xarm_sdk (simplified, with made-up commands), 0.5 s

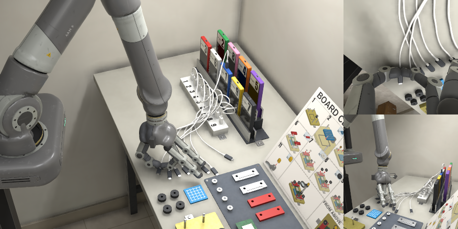R 433 111 5, 5 -17 -98, 95 -31 10, 0, tips 0 -12 158, 30 124 158, 0 7 160, -30 126 156. Base. Camera 361 -1024 1251, 7 74 -67, 100 -9 1
arm.set_servo_cartesian([433.0, 110.8, 4.8, 174.2, 8.1, 71.0])
arm.set_gripper_position(0)
arm.move_thumb(0.0, -11.7, 157.6)
arm.move_index(30.3, 123.9, 157.8)
arm.move_middle(0.0, 7.5, 160.4)
arm.move_ring(-30.3, 126.0, 155.7)
base.move(0.0, 0.0, 0.0)

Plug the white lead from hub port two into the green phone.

arm.set_servo_cartesian([435.7, 116.2, 22.6, 173.2, 5.3, 69.9])
arm.set_gripper_position(2)
arm.move_thumb(0.0, 5.2, 145.5)
arm.move_index(30.3, 126.0, 156.6)
arm.move_middle(0.0, -20.6, 138.2)
arm.move_ring(-30.3, 126.6, 155.7)
